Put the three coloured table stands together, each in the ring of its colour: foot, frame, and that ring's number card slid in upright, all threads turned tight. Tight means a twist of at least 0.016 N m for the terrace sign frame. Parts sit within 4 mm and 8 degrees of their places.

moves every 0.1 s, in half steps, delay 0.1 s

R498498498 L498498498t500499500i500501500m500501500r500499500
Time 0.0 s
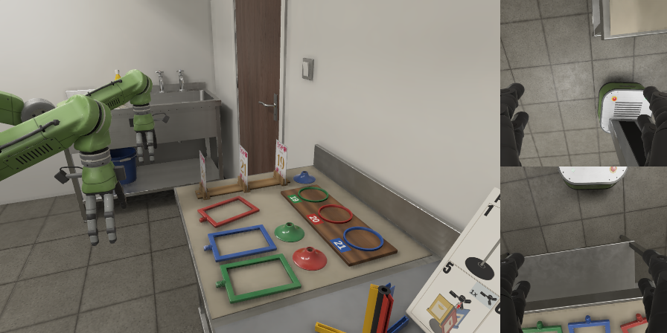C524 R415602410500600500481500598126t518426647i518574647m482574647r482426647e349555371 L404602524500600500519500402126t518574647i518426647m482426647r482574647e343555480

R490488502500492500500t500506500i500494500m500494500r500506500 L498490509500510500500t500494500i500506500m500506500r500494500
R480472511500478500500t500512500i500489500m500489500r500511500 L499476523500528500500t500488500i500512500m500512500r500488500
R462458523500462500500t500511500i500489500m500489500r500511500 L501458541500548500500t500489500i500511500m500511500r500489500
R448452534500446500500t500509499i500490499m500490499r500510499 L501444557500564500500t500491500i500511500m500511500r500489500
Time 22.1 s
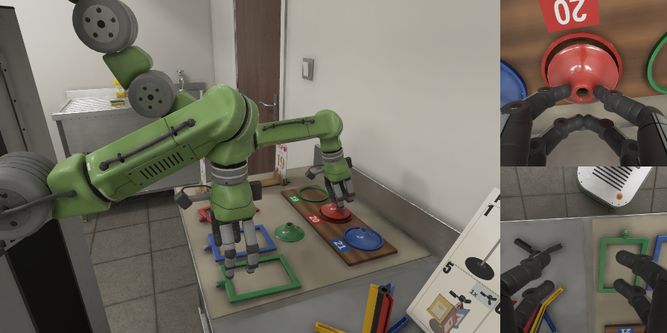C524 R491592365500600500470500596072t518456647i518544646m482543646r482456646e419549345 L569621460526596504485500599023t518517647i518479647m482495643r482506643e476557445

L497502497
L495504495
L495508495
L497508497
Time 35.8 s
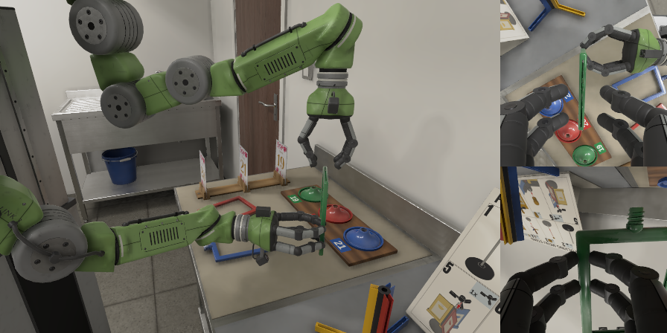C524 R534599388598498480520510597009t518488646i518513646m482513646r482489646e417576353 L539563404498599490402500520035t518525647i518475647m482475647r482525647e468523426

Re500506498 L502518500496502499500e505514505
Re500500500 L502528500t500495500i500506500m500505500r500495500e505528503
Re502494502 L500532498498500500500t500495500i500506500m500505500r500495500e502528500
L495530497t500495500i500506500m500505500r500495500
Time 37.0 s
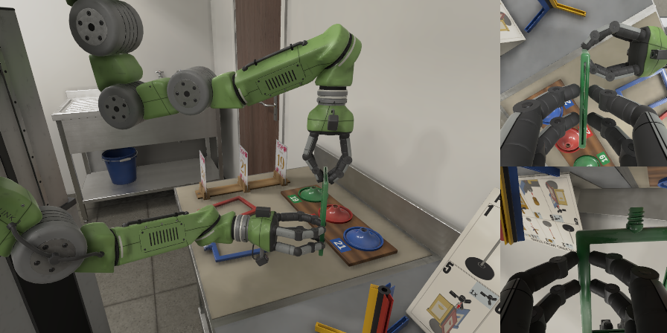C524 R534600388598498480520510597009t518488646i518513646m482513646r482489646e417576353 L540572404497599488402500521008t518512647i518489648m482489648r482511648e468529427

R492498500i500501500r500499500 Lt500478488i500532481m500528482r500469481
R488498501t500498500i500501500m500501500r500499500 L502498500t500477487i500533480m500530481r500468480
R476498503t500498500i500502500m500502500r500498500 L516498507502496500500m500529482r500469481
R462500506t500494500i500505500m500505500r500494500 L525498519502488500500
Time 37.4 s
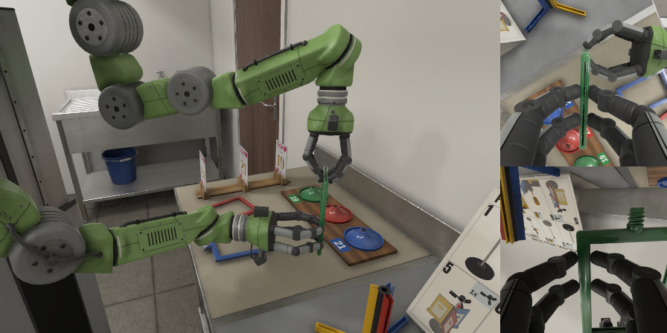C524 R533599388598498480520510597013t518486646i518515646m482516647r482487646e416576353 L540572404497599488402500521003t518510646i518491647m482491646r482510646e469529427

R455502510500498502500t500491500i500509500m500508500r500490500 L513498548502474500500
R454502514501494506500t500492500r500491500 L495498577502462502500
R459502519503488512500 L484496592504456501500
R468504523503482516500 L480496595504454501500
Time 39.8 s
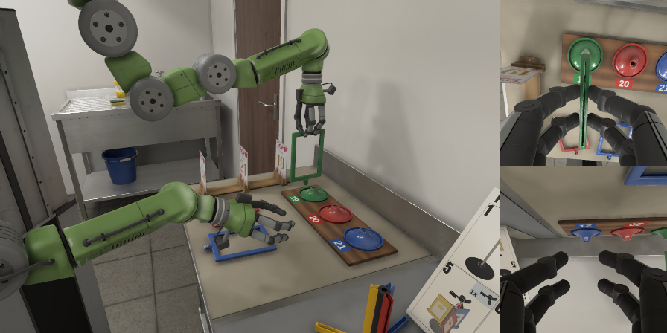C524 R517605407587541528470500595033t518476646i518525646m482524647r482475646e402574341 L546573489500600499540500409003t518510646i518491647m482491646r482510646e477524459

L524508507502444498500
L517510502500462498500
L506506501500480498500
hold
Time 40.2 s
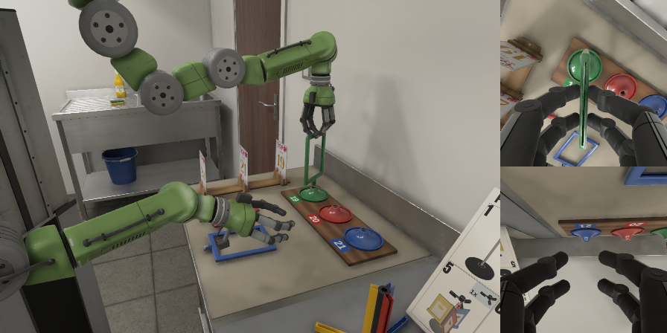C524 R517605407587541528470500595033t518476646i518525646m482524647r482475646e402575341 L553576491500600500578500437003t518510646i518491647m482491646r482510646e482521461

hold
hold
L499498494504500501500
L500500490509500502500e504512489
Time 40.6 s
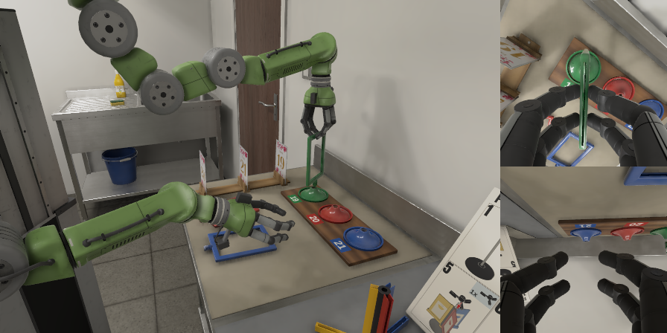C524 R517605407587541528470500595033t518476646i518525646m482524647r482475646e402575341 L553576491500600500579499439003t518510646i518491647m482491646r482510646e482521461

Re502504502 L498502490e504518491
Re502498502 L497502495e502516498
hold
hold
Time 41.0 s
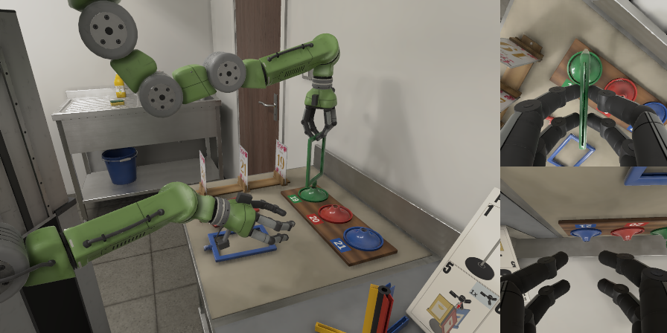C524 R517605407587541528470500595033t518476646i518525646m482524647r482475646e402575341 L553577490499600504580503439003t518510646i518491647m482491646r482510646e482524460

hold
hold
hold
hold
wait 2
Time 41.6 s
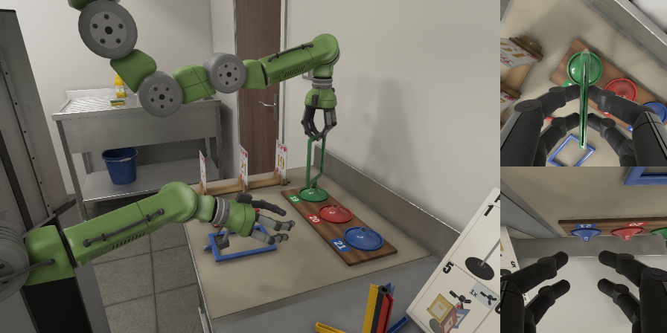C524 R517605407587541528470500595033t518476646i518525646m482524647r482475646e402575341 L553577490499600503579503439003t518510646i518491647m482491646r482510646e482524460

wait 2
L496498499
L496500499
L496502499
L498504498
L498504498
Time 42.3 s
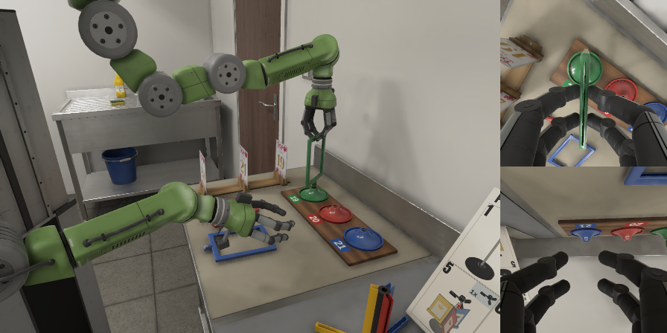C524 R517605407587541528470500595033t518476646i518525646m482524647r482475646e402575341 L553577490499600503579503439003t518510646i518491647m482491646r482510646e482524460

L497506497
L495506497
L496504499
L498500498
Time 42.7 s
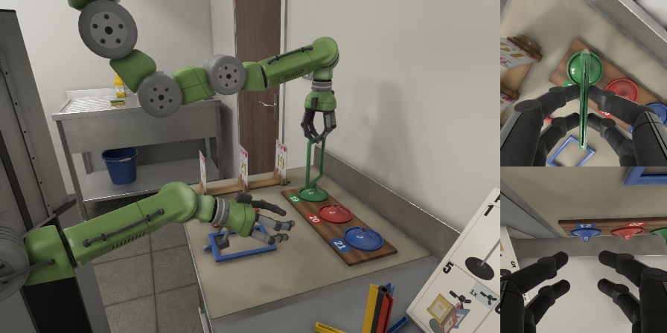C524 R517605407587541528470500595033t518476646i518525646m482524647r482475646e402575341 L553579490499600503579503439003t518510646i518491647m482491646r482510646e482525460

hold
hold
L498500498500528500500
L496502499500558502500
L496502499498586502500
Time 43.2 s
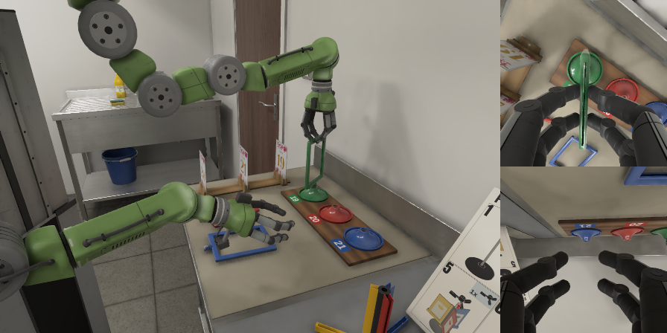C524 R517605407587541528470500595033t518476646i518525646m482524647r482475646e402575341 L553579490500600503575503433003t518510646i518491647m482491646r482510646e482525460

L498502498497604503500
Re502498502 L496502501497612503500t500479489i500532481m500530481e505524505
L496502501497614503500
L496502499498616502500
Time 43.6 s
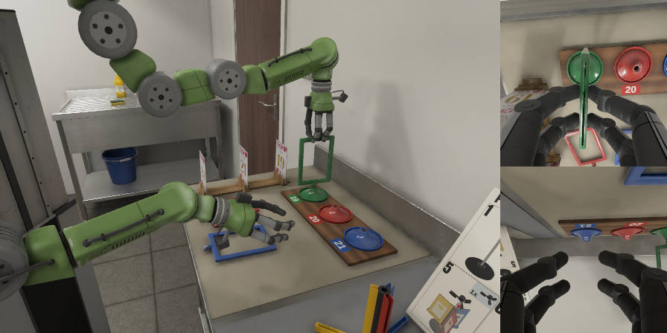C524 R517605407587541528470500595033t518476646i518525646m482524647r482475646e402575341 L553579490500600502513502401003t518510646i518491647m482491646r482510646e482529460

L496502501498616502500
L496502501498616502500
L496502501498614502500
L498502498498614500500
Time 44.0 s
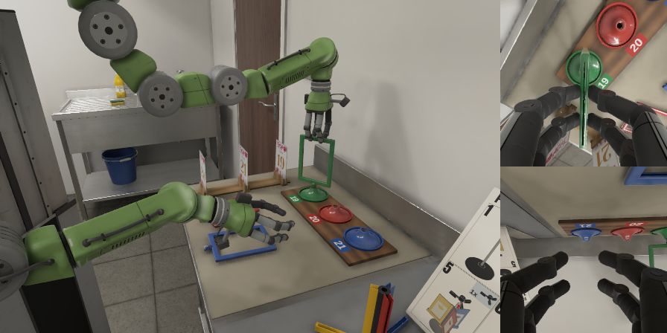C524 R517605407587541528470500595033t518476646i518525646m482524647r482475646e402574341 L553579491500600501434501425003t518510646i518491647m482491646r482510646e483532461

L498502498498614502500
L496502499500614502500
L498502498500616500500
L498502498500616500500
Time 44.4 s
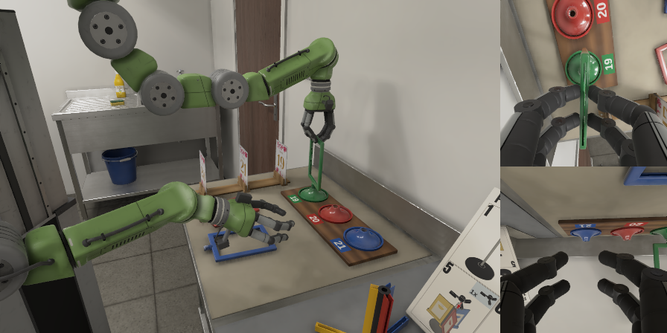C524 R517605407587541528470500595033t518476646i518525646m482524647r482475646e402574341 L553580491500600500400500499003t518510646i518491647m482491646r482510646e484535462

L496502499500614500500
L496502499502614500500
L498502498502614500500
L498502498500614500500
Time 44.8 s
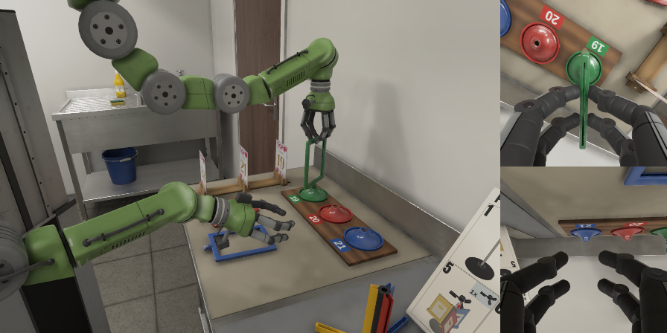C524 R517605407587541528470500595033t518476646i518525646m482524647r482475646e402574341 L553580491500600499433501575003t518510646i518491647m482491646r482510646e484538462

L498502498500616500500
L496502499502614500500
L498502498502614500500
L498502498500614500500e502504500
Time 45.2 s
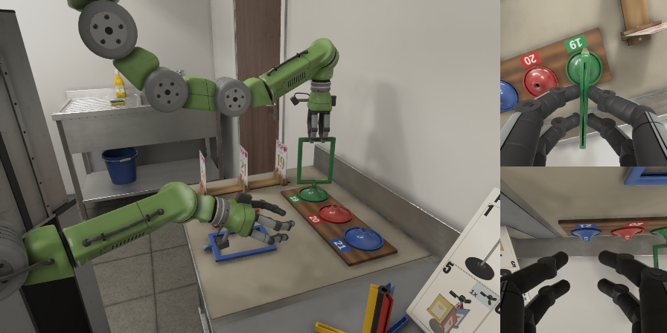C524 R517605407587541528470500595033t518476646i518525646m482524647r482475646e402574341 L553580491500600499501501600003t518510646i518491647m482491646r482510646e485540462

L498502498500614500500
L496502499500614498500e500504498
Re500506500 L496502499500616498500e496502499
L498502498500616498500
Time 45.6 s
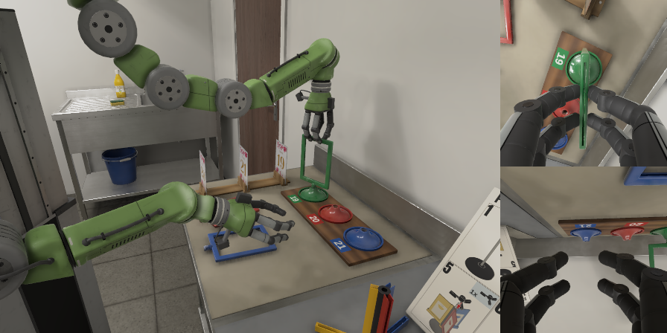C524 R517605407587541528470500595033t518476646i518525646m482524647r482475646e402574341 L553580491499600500582500558003t518510646i518491647m482491646r482510646e485541462

L498502498500614500500
L498502498500614500500
L498502498498610500500
L495502497498592500500
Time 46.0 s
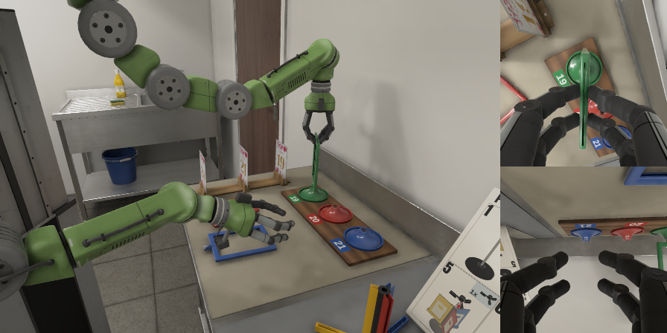C524 R517605407587541528470500595033t518476646i518525646m482524647r482475646e402575341 L553580491500600500597500477003t518510646i518491647m482491646r482510646e486542463

L497502497500570498500
L497502497500542500500
hold
L497500497498502500500
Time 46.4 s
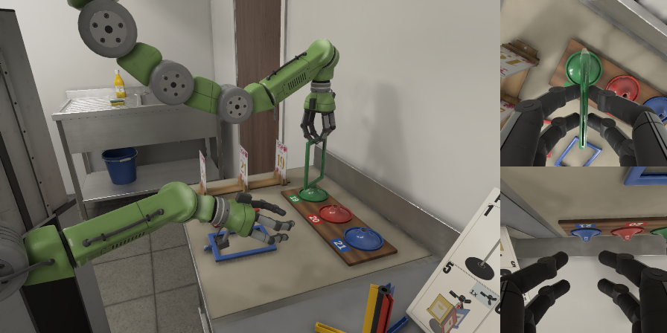C524 R517605407587541528470500595033t518476646i518525646m482524647r482475646e402575341 L553580491500600500574500433003t518510646i518491647m482491646r482510646e486545463

hold
hold
Lt500481490i500529484m500527484r500472484
Lt500491496i500514494m500513494r500486494
L497498497t500501500i500500501m500500501r500500501
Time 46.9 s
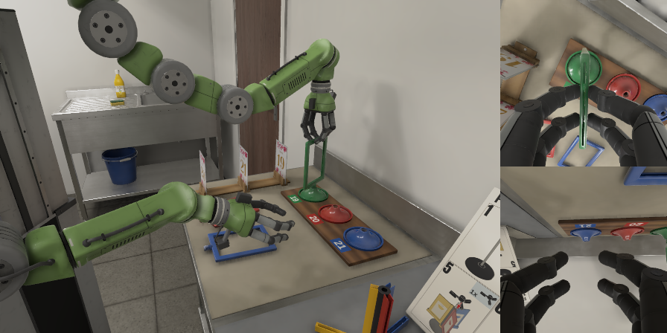C524 R517605407587541528470500595033t518476646i518525646m482524647r482475646e402575341 L553580491500600500572500430003t518510646i518491647m482491646r482510646e486545463

L498494498t500501500i500499500m500499500r500501500
L498488498500498500500t500501500i500499500r500501500
L498480498500492500500t500501499i500498499m500499499r500502499
L495468497500468500500t500503499i500497499m500497499r500503499
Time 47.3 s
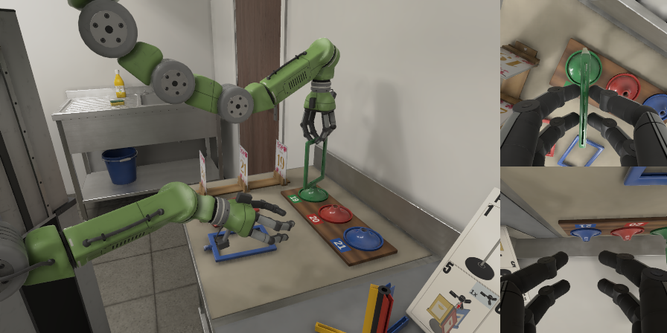C524 R517605407587541528470500595033t518476646i518525646m482524647r482475646e402575341 L553579491500600500572500431008t518512647i518489647m482488647r482512647e487544463

L495464497500440500500t500508500i500490499m500491500r500508499
Re502502502 L495474497500412500500t500507501i500492500m500492500r500507500e498464498
L495490497500392500500
L498496498500384500500
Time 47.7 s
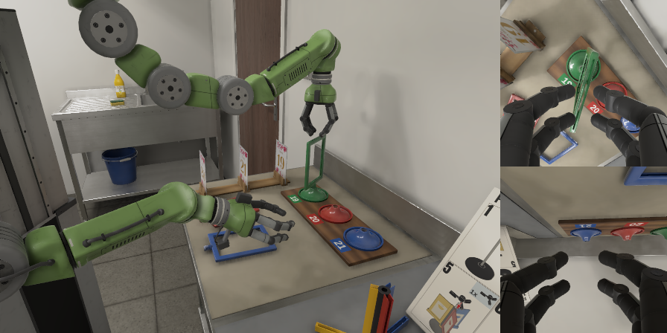C524 R517605407587541528470500595033t518476646i518525646m482524647r482475646e402575341 L553574491500600500594500466022t518519646i518481646m482482646r482518646e486538463

L498498498500382500500
L498498498500382500500
L498498498502384500500
L496498499502384502500
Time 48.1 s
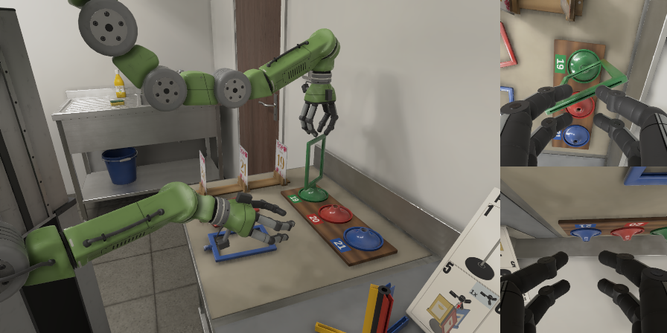C524 R517605407587541528470500595033t518476646i518525646m482524647r482475646e402575341 L553574491500600499591500540025t518520647i518480647m482480646r482520646e485533462

L495496497500382500500
L497496497500382500500
L498498498500382500500
Re502502502 L498498498500382500500e496464499
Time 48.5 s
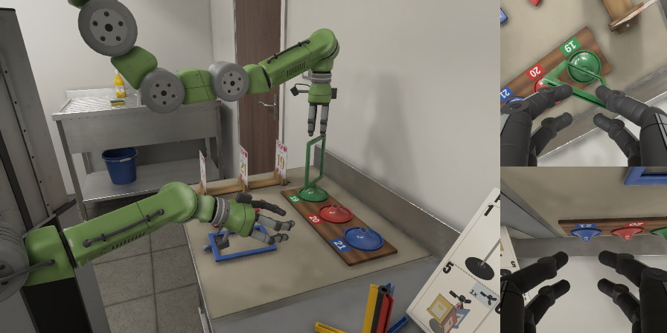C524 R517605407587541528470500595033t518476646i518525646m482524647r482475646e402575341 L553574490500600500517500598025t518520647i518480647m482480646r482520646e484529462

L496498499500382500500
L498496498500384500500e500486500
L498498498500384500500
L498496498502382500500e502496500
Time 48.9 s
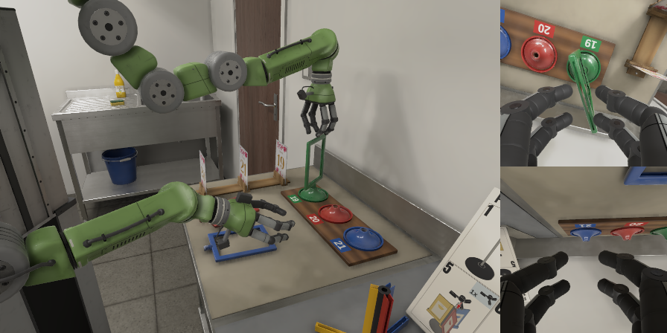C524 R517605407587541528470500595033t518476646i518525646m482524647r482475646e402575341 L553574491499600500436500576025t518520647i518480647m482480646r482520646e483523461

L498496498502382500500e500500500
L495498497500382500500e502506502
L498496498500382500500
Re502500502 L498498498500382500500e502498502
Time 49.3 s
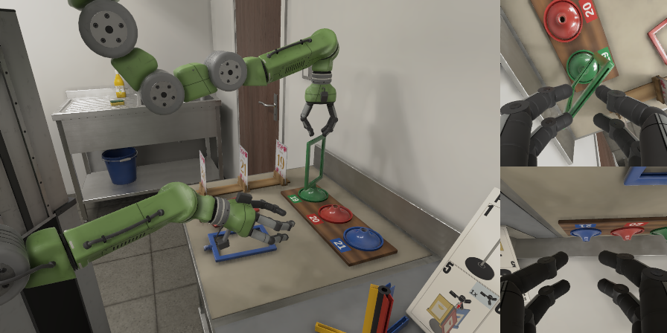C524 R517605407587541528470500595033t518476646i518525646m482524647r482475646e402576341 L553574491500600500400500499025t518520647i518480647m482480646r482520646e483523461

L498498498500382500500e502506502
L496500499500382500500e500506500
L496498499500382500500e500500500
Re502488502 L495498497500382500500e500502500
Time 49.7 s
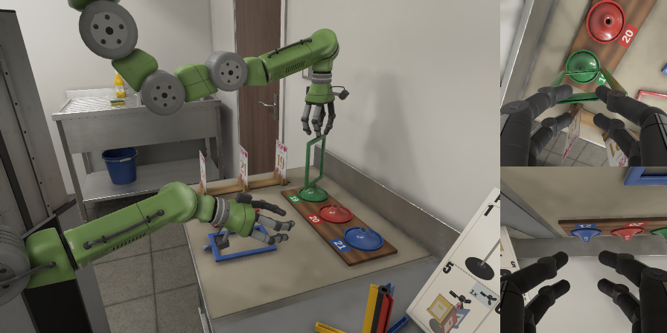C524 R517605407587541528470500595033t518476646i518525646m482524647r482475646e402576341 L553574491500600500436499423025t518520647i518480647m482480646r482520646e483523461

L497498497502382500500e504504499
L498496498502382500500
L498498498500384500500e502496500
Re502496502 L498496498500400500500e502504502
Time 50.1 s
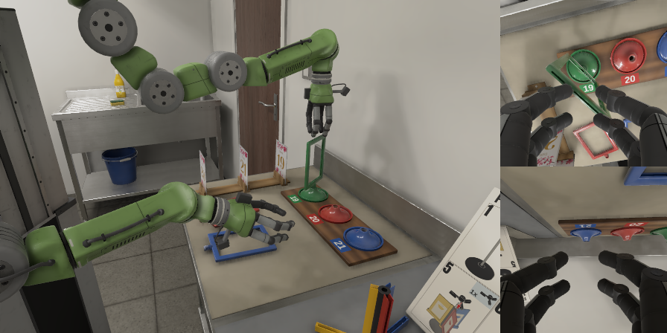C524 R517605407587541528470500595033t518476646i518525646m482524647r482475646e402575341 L553574491500600500508500400025t518520647i518480647m482480646r482520646e482522461

L498498498500424500500
L498496498500458500500
hold
L495496497502498500500
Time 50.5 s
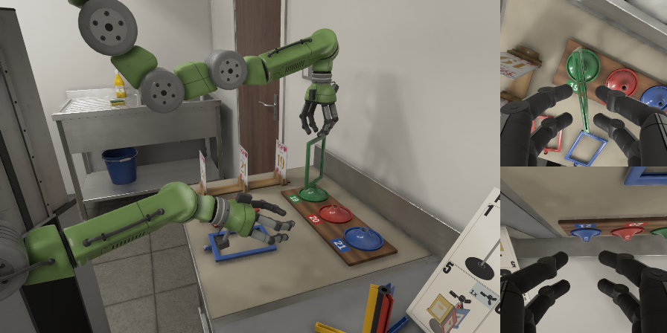C524 R517605407587541528470500595033t518476646i518525646m482524647r482475646e402574341 L553574491500600499568500427025t518520647i518480647m482480646r482520646e483522461

L495498497
hold
L498500498t500497500i500503500m500502500r500498500
L498514498t500495500i500505500m500504500r500496500
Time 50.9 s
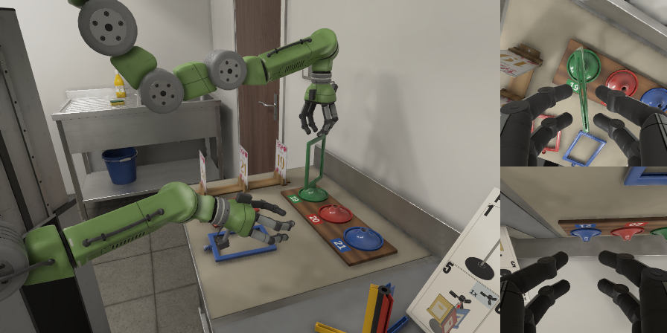C524 R517605407587541528470500595033t518476646i518525646m482524647r482475646e402575341 L553574491500600500569500428025t518520647i518480647m482480646r482520646e482522461

L498526498t500495500i500505500r500496500
L498528498t500495500i500505500m500504500r500496500
L498520498t500495500i500505500m500504500r500496500
L495510497500502500500t500495500i500505500m500504500r500496500
